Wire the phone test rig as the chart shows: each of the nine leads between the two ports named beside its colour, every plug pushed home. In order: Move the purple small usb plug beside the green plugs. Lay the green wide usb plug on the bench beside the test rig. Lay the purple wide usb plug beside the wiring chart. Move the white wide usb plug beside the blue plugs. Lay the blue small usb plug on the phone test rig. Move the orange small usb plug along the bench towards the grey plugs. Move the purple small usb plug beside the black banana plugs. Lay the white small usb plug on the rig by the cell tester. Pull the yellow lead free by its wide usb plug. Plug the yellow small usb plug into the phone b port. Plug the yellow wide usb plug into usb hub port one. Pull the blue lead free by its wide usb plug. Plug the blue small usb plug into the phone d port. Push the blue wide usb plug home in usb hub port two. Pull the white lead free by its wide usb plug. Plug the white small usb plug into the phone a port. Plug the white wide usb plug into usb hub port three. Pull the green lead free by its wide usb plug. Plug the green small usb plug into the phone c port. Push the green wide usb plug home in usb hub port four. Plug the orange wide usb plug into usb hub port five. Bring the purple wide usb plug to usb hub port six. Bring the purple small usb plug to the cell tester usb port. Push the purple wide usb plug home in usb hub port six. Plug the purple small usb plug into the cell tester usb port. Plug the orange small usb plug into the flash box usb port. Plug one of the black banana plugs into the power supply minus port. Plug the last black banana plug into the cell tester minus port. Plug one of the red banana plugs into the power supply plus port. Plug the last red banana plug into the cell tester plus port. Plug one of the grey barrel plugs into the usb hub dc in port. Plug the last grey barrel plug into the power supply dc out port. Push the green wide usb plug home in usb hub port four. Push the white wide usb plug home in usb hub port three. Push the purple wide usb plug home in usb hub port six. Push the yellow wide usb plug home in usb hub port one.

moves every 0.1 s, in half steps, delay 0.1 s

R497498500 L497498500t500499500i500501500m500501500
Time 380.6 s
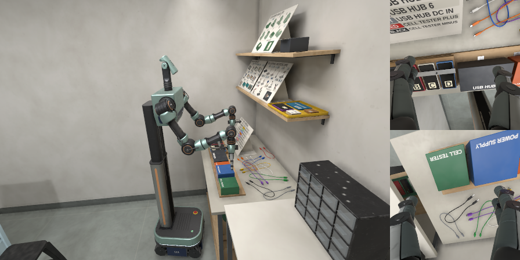C521 R549687565500600500514500599126t500425646i512574647m488574647e475654575 L575687697500600500486500401126t500575645i512426647m488426647e499650705

R498500501502500499500 L498496507499510498500t500491500i500509500m500509500
R499502506506500498500 L498494520500526497500t500488500i500512500m500512500
R499504508509502495500 L496494529501536494500t500489500i500511500m500511500
R499502508510502497500 L494494531499538496500t500492500i500511500m500511500
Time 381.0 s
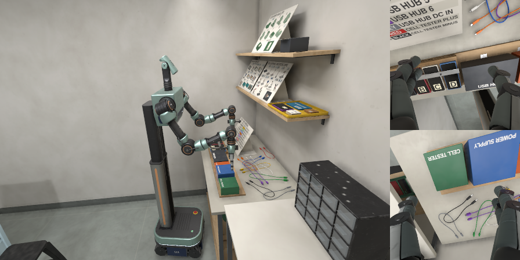C521 R550687565501600503514497599126t500425646i512574647m488574647e475655574 L575686699501600500475500403112t500565646i512436647m488436647e498650707

R499502508510502497500 L494492531500538497500t500493500i500511500m500511500
R499500508510502497500 L496490527502538496500t500494500i500511500m500511500
R499500508510502497500 L496490527502538496500t500494500i500511500m500511500
R499500508510500497500 L496490527502538496500t500494500i500511500m500511500
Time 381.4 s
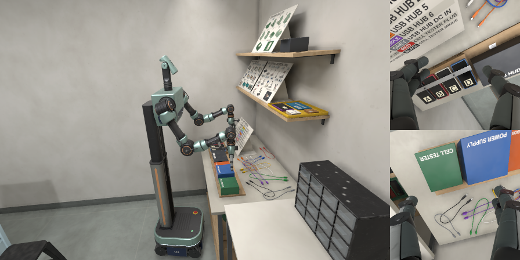C521 R550688568503599510516490598126t500425646i512574647m488574647e474655572 L575685706504600500449502414090t500556646i512449647m488449647e497650713

R498500507510500497500 L495490525500538497500t500493500i500511500m500511500
R498498507510502497500 L493490526500540497500t500492500i500511500m500511500
R498496510510502497500 L495488525502540496500t500491500i500512500m500512500
R498496510510500497500 L495488525502538496500t500491500i500512500m500512500
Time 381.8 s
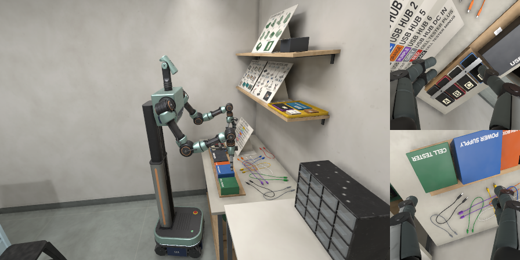C521 R550688569505598517516482597126t500425646i512574647m488574647e472655570 L574683711506600499427504432069t500548646i512462647m488462647e495649719

R498496510510500497500 L494488524502538496500t500491500i500512500m500512500
R499494508512502498500 L492490522502538496500t500490500i500513500m500513500
R498494510510502499500 L492488522503538497500t500488500i500512500m500512500
R498492510509500498500 L495488522503538497500t500488500i500506500m500506500
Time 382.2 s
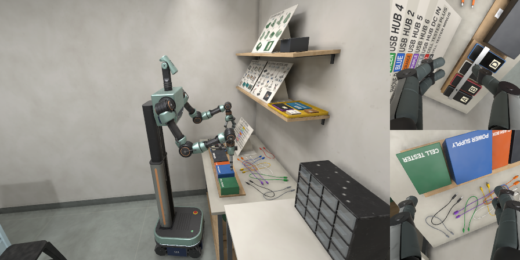C521 R551687572507597525516475595126t500425646i512574647m488574647e471655568 L573681716509600498411507455042t500536646i512477647m488477647e493648726

R497492513510500497500 L495488522503538497500t500487499i500505499m500505499
R499490511512500498500 L492488522503538497500t500490499i500502499m500502499
R499488511512500498500 L491488520503538497500t500493498i500508498m500508498
R498488510510500499500 L491488520500538497500t500496500i500501500m500501500
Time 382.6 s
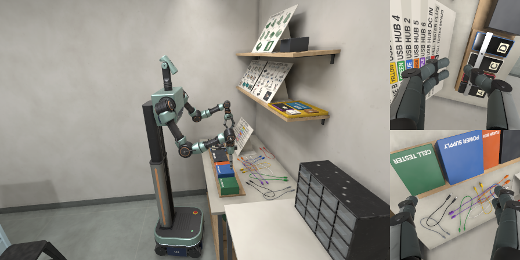C521 R551686575508595532516467593126t500425646i512574647m488574647e471655567 L572679721510599498402509483022t500522645i512483646m488483646e492646731

R497488513510500499500 L492486522502538499500t500495498i500503499m500503499
R499486514512500498500 L492486522503538497500t500486495i500509497m500509497
R499486514512500498500 L493486519503540497500t500498500i500501500m500501500
R497486513510500499500 L493488519503540497500t500494499i500504499m500505499
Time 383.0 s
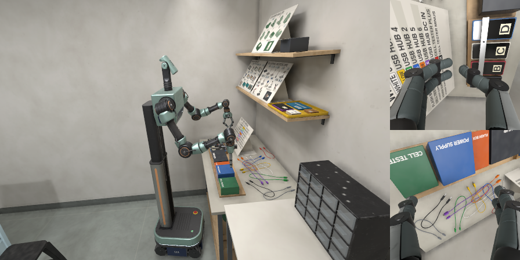C521 R551683577509592539516460590126t500425646i512574647m488574647e471655565 L571677726511599497401511511006t500512642i512490644m488490644e490644737

R497486513510500499500 L491486518503538497500t500506503i500493502m500493502
R499484514512500498500 L491486520503538497500
R498488510 L492488515503528497500
R497492505504500499500 L495494507502514499500t500502501
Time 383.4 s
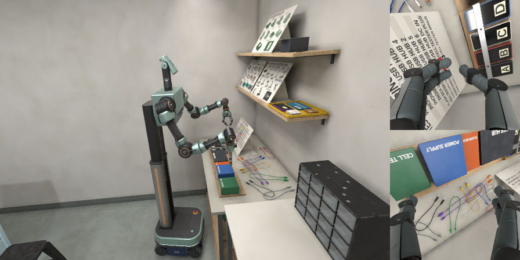C521 R551680581510589545516454587126t500425646i512574647m488574647e471655564 L570674730511599496408512538014t500517645i512485646m488485646e488641743

hold
hold
R497500497
hold
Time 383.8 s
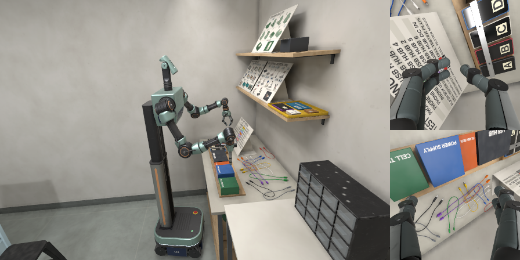C521 R551680581510588546516453587126t500425646i512574647m488574647e471655564 L570674730512599496410512541017t500518645i512484646m488484646e488640744

L494496499
R496498498 L493494498
R495498497
hold
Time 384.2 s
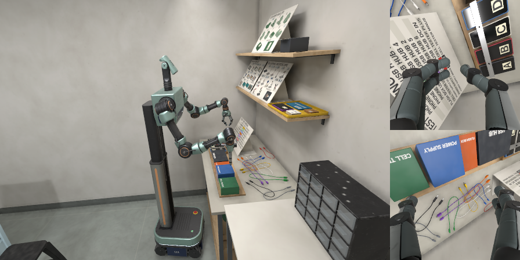C521 R551680581510588546516453587126t500425646i512574647m488574647e470655564 L570674730512599496409512541017t500518645i512484646m488484646e488640744

L497498500
hold
R498496501 L497496503500504500500
R498490507504500499500 L494492508502518499500
R497486513508500501500 L492488515503530497500
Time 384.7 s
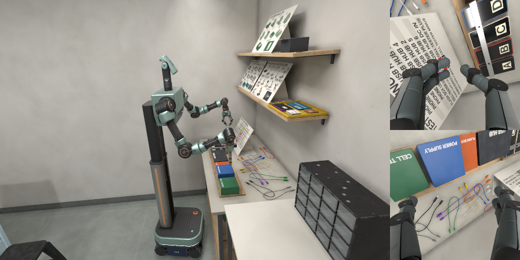C521 R550680581510588546516453587126t500425646i512574647m488574647e470655564 L570674730511599496410512542017t500518645i512484646m488484646e488640744

R497484515510500499500 L490486519503538497500
R497482515510500499500 L490486519503538497500
R497480515512500498500 L490486519504538499500
R497480515510498499500 L491486518504540499500
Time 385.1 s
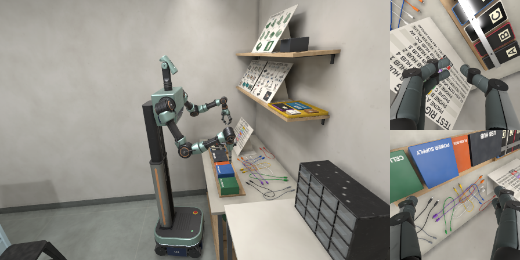C521 R550677584510585552516447584126t500425646i512574647m488574647e471655564 L568671734512599495423512563017t500518645i512484646m488484646e486636749

R497480515510498499500 L491486518504540499500
R498480517511500501500 L488486517503538497500
R497480515511500501500 L488484517503538497500
R496480517510498499500 L488484517503538497500
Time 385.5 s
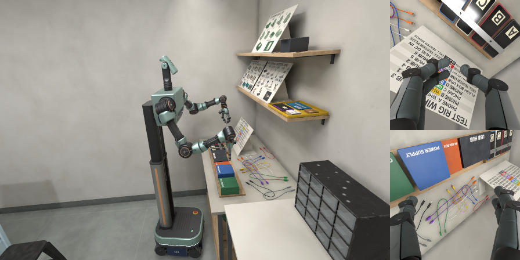C521 R551673588509581558515441579126t500425646i512574647m488574647e471655564 L567669738511599494444511582017t500518645i512484646m488484646e484632754

R496478517512498498500 L490484519504538499500
R496478517513500500500 L490486519504538499500
R497478515511500501500 L488486517503538497500
R496478517511498501500 L488484517505540496500
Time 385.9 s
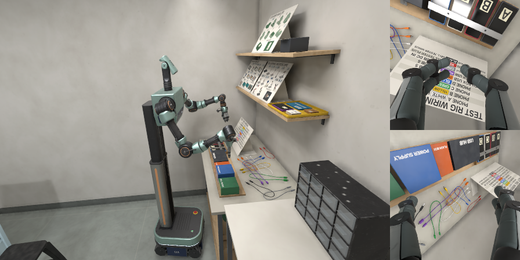C521 R550669592509576564515435575126t500425646i512574647m488574647e472654564 L565666742511599494469509595017t500518645i512484646m488484646e483628758

R496478517510498499500 L488484517506540498500
R494478515510498499500 L490486516504538499500
R496476517511498501500 L490484519504538499500
R494476515511498501500 L488484517503538497500
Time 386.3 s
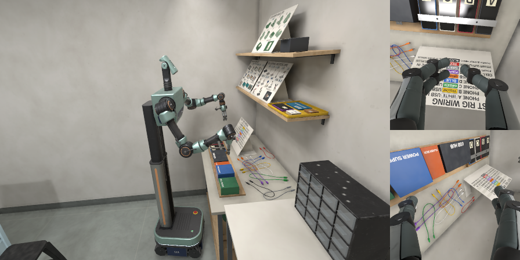C521 R550664596508571570514430570126t500425646i512574647m488574647e472654564 L563664746511599494498506600017t500518645i512484646m488484646e480622763

R494476515510498499500 L488484517503538497500
R494476515510498499500 L488484517504538499500
R494476515511498501500 L490484519504538499500
R494474515511498501500 L491484518506540498500
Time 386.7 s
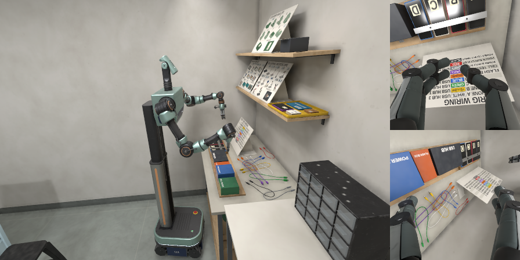C521 R549659599507566575513425565126t500425646i512574647m488574647e473654565 L562661750510599494525503597017t500518645i512484646m488484646e478616767

R494476515511498501500 L492484515506538498500
R493476516511498501500 L490484516506538498500
R492476515511498501500 L490484519504538499500
R493476514508498501500 L490484516503534497500
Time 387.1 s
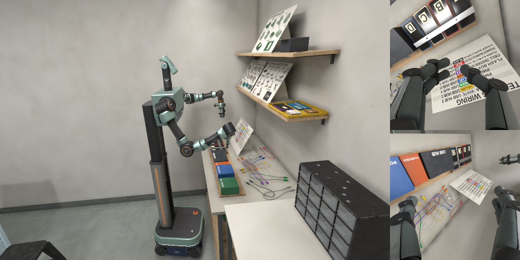C521 R548654603505560580513420559126t500425646i512574647m488574647e474654565 L561658754510599495552499586017t500518645i512484646m488484646e477610770

L494490508502520499500
L496494501502508499500
R497498497
R497498497
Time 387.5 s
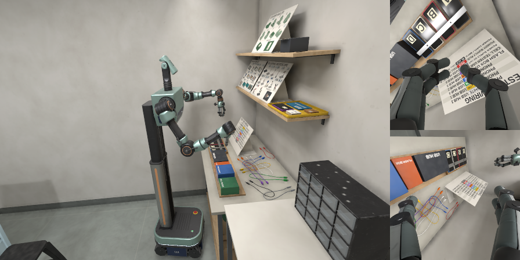C521 R548651606504557582513418556126t500425646i512574647m488574647e475654566 L560656756510599495565497576017t500518645i512484646m488484646e476605772

hold
L494498499
hold
hold
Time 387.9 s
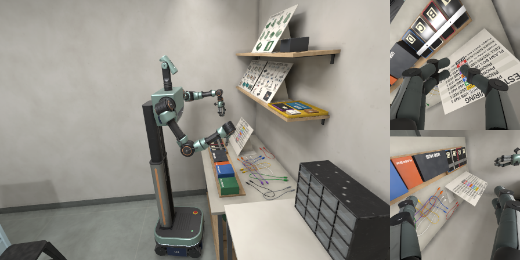C521 R548651605504557582513418556126t500425646i512574647m488574647e475654566 L560656756510599495565497576017t500518645i512484646m488484646e475605772

L495496497
B498499496
B493496486
B485493471
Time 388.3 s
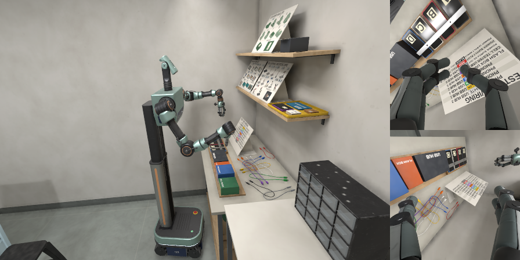C521 R547651605505557582514418556126t500425646i512574647m488574647e474654566 L561657755510599495566497575017t500518645i512484646m488484646e476604772

L491494495 B478490457
B471488444
R489496493502500499500 B467486436
B463484429
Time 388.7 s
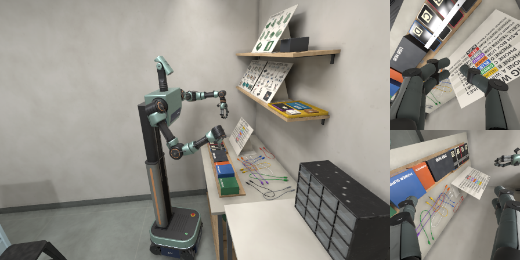C521 R531651586516557581521418553126t500425646i512574647m488574647e456654558 L564656733509599494575497566017t500518645i512484646m488484646e481604764

B461483425
B461484424
B462485426
B466486434
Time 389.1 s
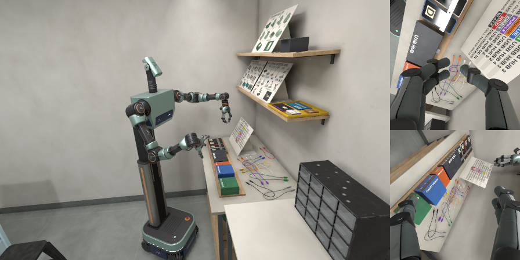C521 R499651562533556576532418547126t500425646i512574647m488574647e421654551 L564656698508599492588497548017t500518645i512484646m488484646e490604746

B470487443
B477490455
B484492467
B491496481
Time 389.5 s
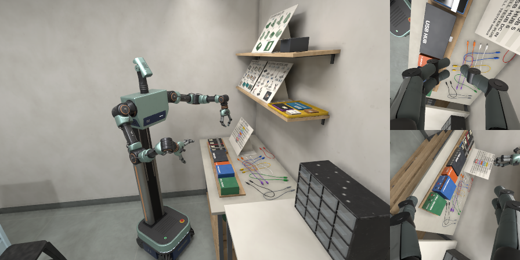C521 R473651549545556570539418542126t500425646i512574647m488574647e393654551 L558656674507599491594497534017t500518645i512484646m488484646e493605731

B499500491
B506504487
B512508474
B517513459
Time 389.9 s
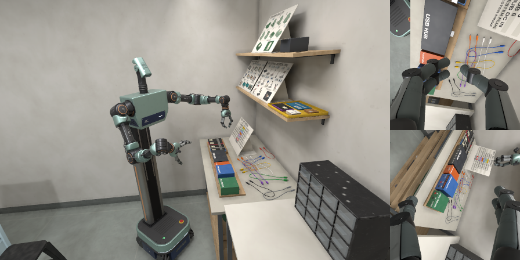C521 R470651546548556568540418540126t500425646i512574647m488574647e387653551 L560656667506599490595497530017t500518645i512484646m488484646e496605726

B522516447
B526518437
B529520430
B531521425
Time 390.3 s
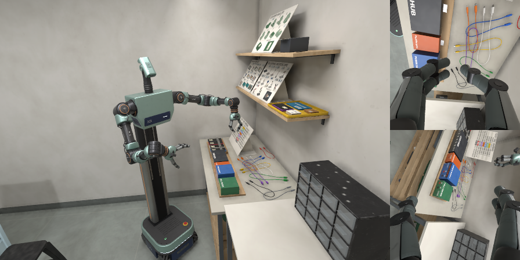C521 R466651533558556559547418533126t500425646i512574647m488574647e385653551 L575656638504599490599497514017t500518645i512484646m488484646e518605709

B533522422
B531521426
B529520430
B526518437
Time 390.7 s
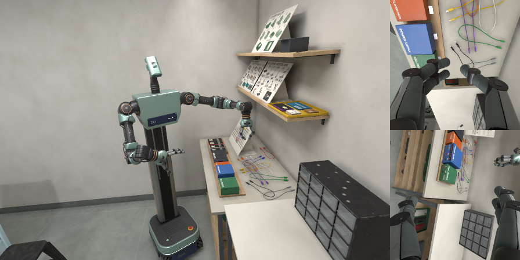C521 R457651516569556545553418522126t500425646i512574647m488574647e382653552 L586657594502599489600497492017t500518645i512484646m488484646e546605677

B521514450
B516511461
B509507475
hold
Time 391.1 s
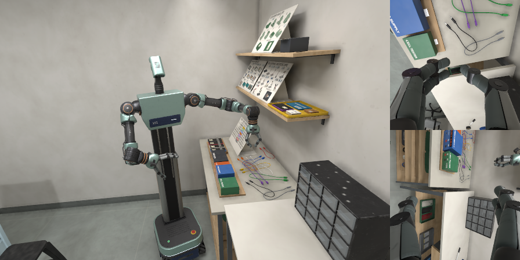C521 R449651506575556535555418514126t500425646i512574647m488574647e379654553 L588657566500599489597497478017t500518645i512484646m488484646e562604650

hold
hold
R497498503
hold
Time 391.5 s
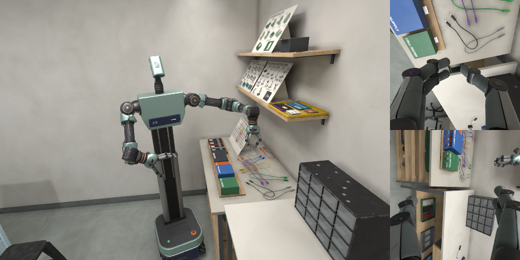C521 R447651507575556534555418514126t500425646i512574647m488574647e379654554 L587656565501599489597497477017t500518645i512484646m488484646e563604647

hold
hold
hold
hold
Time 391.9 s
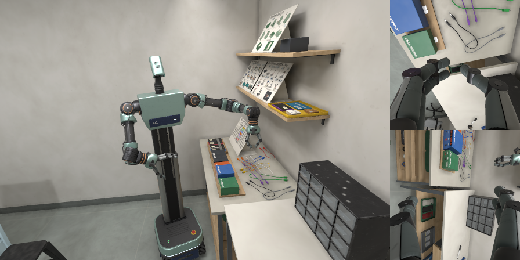C521 R448651506575556534555418514126t500425646i512574647m488574647e379654553 L588657564500599489597497477017t500518645i512484646m488484646e563605647

hold
hold
R497502500 L497500503
R497508500e502508499 L498508501e497516497
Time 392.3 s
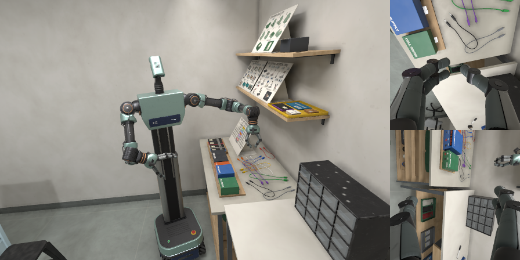C521 R448651507575556534555418514126t500425646i512574647m488574647e379654553 L587656565500599489597497477017t500518645i512484646m488484646e563604647

R498518501e502520499 L497518503e499526498
R497528503e502532499 L497528503e500536497
R497538503e502538499 L497536503e499544498
R497548503e501542502 L497546503e497552497
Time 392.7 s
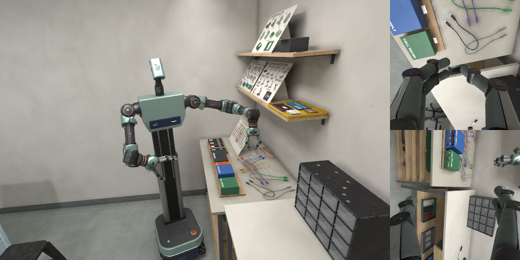C521 R448656506575556534555418514126t500425646i512574647m488574647e379657554 L588661565500599489597497477017t500518645i512484646m488484646e563608647

R498550501e501544502 L497548503e497554497
R497546500e500542500 L497546503e497552497
R496540501e500540497 L497538503e499546498
R496538501e500540497 L495536504e499544498
